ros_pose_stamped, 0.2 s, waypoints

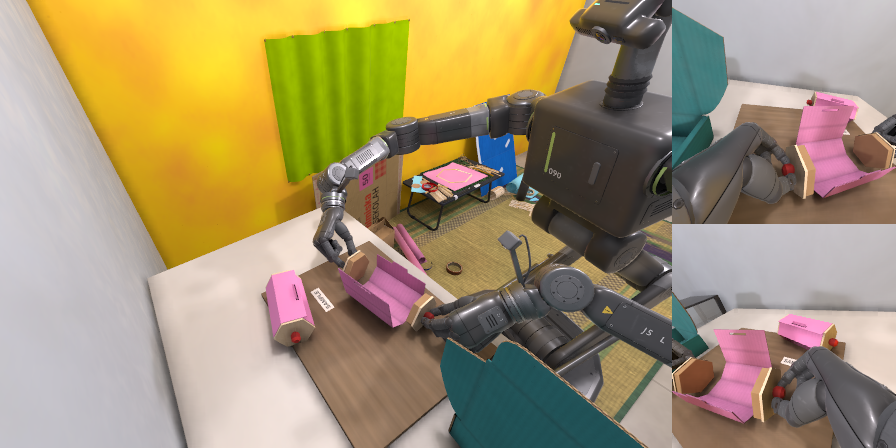R 648 -56 56, -31 66 -68, 91 42 0, 5, tips 15 31 124, 17 58 126, 7 45 62, -10 43 55, -22 42 51. L 554 145 57, 31 -67 -68, -91 -42 0, 6, tips 15 -31 124, 16 -58 125, 7 -45 63, -10 -43 56, -22 -42 51. Base. Camera 820 456 576, -22 -77 -60, -95 32 -6
right_pose: {position: {x: 0.6479, y: -0.0565, z: 0.0561}, orientation: {x: -0.494, y: -0.773, z: -0.215, w: 0.335}}
right_gripper: {position: 0.0055}
right_thumb: {thumb_x: 0.0152, thumb_y: 0.0311, thumb_z: 0.1241}
right_index: {index_x: 0.0166, index_y: 0.0584, index_z: 0.1256}
right_middle: {middle_x: 0.0067, middle_y: 0.0448, middle_z: 0.0625}
right_ring: {ring_x: -0.0100, ring_y: 0.0432, ring_z: 0.0554}
right_little: {little_x: -0.0220, little_y: 0.0419, little_z: 0.0506}
left_pose: {position: {x: 0.5538, y: 0.1445, z: 0.0571}, orientation: {x: 0.772, y: -0.495, z: 0.336, w: 0.216}}
left_gripper: {position: 0.0059}
left_thumb: {thumb_x: 0.0148, thumb_y: -0.0309, thumb_z: 0.1240}
left_index: {index_x: 0.0157, index_y: -0.0585, index_z: 0.1254}
left_middle: {middle_x: 0.0067, middle_y: -0.0452, middle_z: 0.0626}
left_ring: {ring_x: -0.0101, ring_y: -0.0433, ring_z: 0.0557}
left_little: {little_x: -0.0219, little_y: -0.0417, little_z: 0.0510}
base: {forward: 0.0000, left: 0.0000, turn_left: 0.000}

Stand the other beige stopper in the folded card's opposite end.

right_pose: {position: {x: 0.6482, y: -0.0553, z: 0.0562}, orientation: {x: -0.494, y: -0.773, z: -0.215, w: 0.335}}
right_gripper: {position: 0.0000}
right_thumb: {thumb_x: 0.0171, thumb_y: 0.0434, thumb_z: 0.1207}
right_index: {index_x: 0.0181, index_y: 0.0463, index_z: 0.1214}
right_middle: {middle_x: 0.0067, middle_y: 0.0448, middle_z: 0.0624}
right_ring: {ring_x: -0.0103, ring_y: 0.0427, ring_z: 0.0560}
right_little: {little_x: -0.0216, little_y: 0.0419, little_z: 0.0507}
left_pose: {position: {x: 0.5551, y: 0.1442, z: 0.0570}, orientation: {x: 0.772, y: -0.495, z: 0.335, w: 0.215}}
left_gripper: {position: 0.0000}
left_thumb: {thumb_x: 0.0178, thumb_y: -0.0430, thumb_z: 0.1200}
left_index: {index_x: 0.0178, index_y: -0.0461, index_z: 0.1209}
left_middle: {middle_x: 0.0066, middle_y: -0.0452, middle_z: 0.0625}
left_ring: {ring_x: -0.0103, ring_y: -0.0436, ring_z: 0.0555}
left_little: {little_x: -0.0212, little_y: -0.0410, little_z: 0.0512}
base: {forward: 0.0001, left: 0.0002, turn_left: 0.000}
